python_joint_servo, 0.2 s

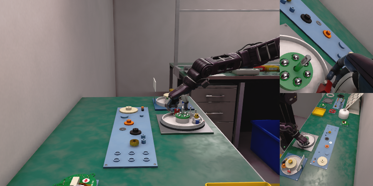R joints 22 75 -37 117 52 -51 32, 447 -302 29, 0 -1 -100, 98 19 0, 15, tips 14 20 90, 14 59 92, 5 36 62, -8 33 54, -18 33 48. Torso joints 595. Base. Camera 445 591 332, 16 -96 -24, -99 -16 -1
arm.servo_j([0.387, 1.313, -0.653, 2.040, 0.901, -0.892, 0.563])
arm.gripper.move(0.015)
arm.move_thumb(0.014, 0.020, 0.090)
arm.move_index(0.014, 0.059, 0.092)
arm.move_middle(0.005, 0.036, 0.062)
arm.move_ring(-0.008, 0.033, 0.054)
arm.move_little(-0.018, 0.033, 0.048)
torso.move(0.595)
base.move(0.000, 0.000, 0.000)

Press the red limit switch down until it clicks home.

arm.servo_j([0.390, 1.315, -0.651, 2.043, 0.905, -0.895, 0.564])
arm.gripper.move(0.016)
arm.move_index(0.015, 0.058, 0.092)
arm.move_ring(-0.008, 0.033, 0.055)
arm.move_little(-0.018, 0.033, 0.049)
